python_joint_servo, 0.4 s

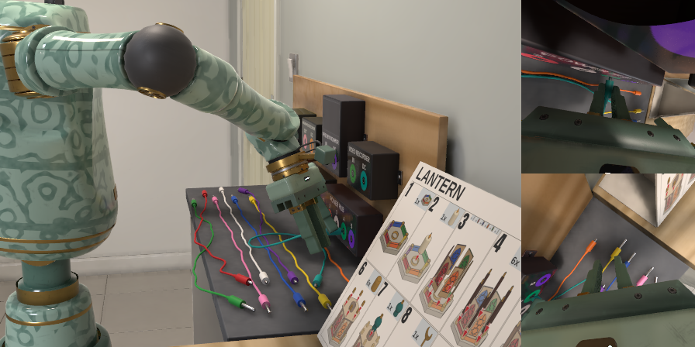R joints 103 57 -120 110 -145 83 -101, 494 -355 99, 32 -27 -91, -65 -76 0, 23. L joints 85 -10 -109 57 -123 39 -100, 562 -180 69, 42 -48 -77, -1 -85 53, 13. Torso joints 373. Base. Camera 230 -1344 442, 16 96 -21, 99 -17 0
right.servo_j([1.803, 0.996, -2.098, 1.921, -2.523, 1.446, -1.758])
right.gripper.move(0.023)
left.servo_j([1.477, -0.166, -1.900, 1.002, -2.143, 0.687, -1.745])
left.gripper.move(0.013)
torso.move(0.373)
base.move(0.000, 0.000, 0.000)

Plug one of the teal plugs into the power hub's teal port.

right.servo_j([1.801, 0.993, -2.097, 1.916, -2.521, 1.444, -1.760])
left.servo_j([1.469, -0.184, -1.892, 0.929, -2.099, 0.676, -1.813])
left.gripper.move(0.000)
